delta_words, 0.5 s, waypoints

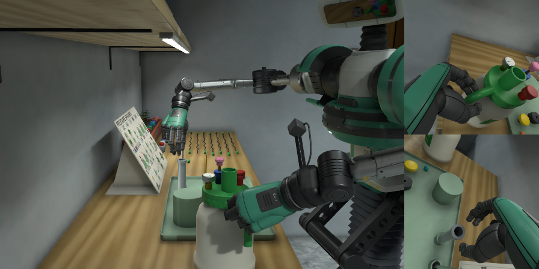R -74 294 1188, 1 100 1, -27 1 -96, 42, tips 16 18 124, 24 75 125, 6 75 125, -10 40 66, -21 39 60. L 92 295 692, -6 58 81, 97 -17 19, 21, tips 15 -29 124, 24 -64 125, 6 -65 126, -10 -40 66, -22 -39 59. Base. Camera 474, 0 20 98, 100 -1 0

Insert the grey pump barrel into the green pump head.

R right 7 down 34 near 6 tipleft 1t500500500i500500500r500500500l501500499 L right 1 near 1 cw 1 close 1t499500500i500500500m500500500r500500500l501500500 B500500500
